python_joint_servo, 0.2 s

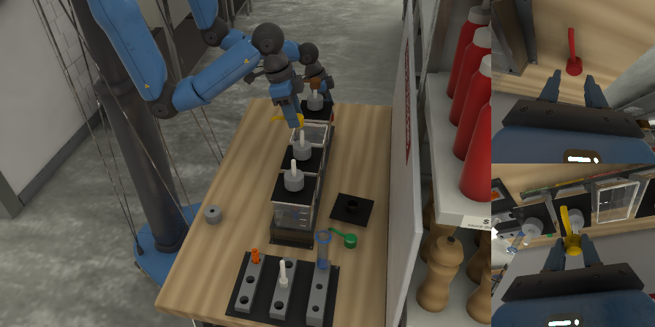R joints -11 4 120 -3 -110 10, 479 -150 286, 26 0 -97, 0 100 0, 33. L joints 6 4 78 1 -61 -1, 523 258 55, 34 3 -94, -8 100 0, 46. Torso joints 826. Base. Camera 656 -1042 920, -26 71 -65, 96 26 -10
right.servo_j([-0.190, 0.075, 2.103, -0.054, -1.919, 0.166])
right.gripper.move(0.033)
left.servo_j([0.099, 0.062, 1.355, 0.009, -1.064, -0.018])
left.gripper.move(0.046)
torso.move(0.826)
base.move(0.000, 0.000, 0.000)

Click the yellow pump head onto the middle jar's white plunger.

right.servo_j([-0.199, 0.094, 2.049, -0.053, -1.880, 0.177])
right.gripper.move(0.019)
left.servo_j([0.099, 0.060, 1.359, 0.009, -1.065, -0.017])
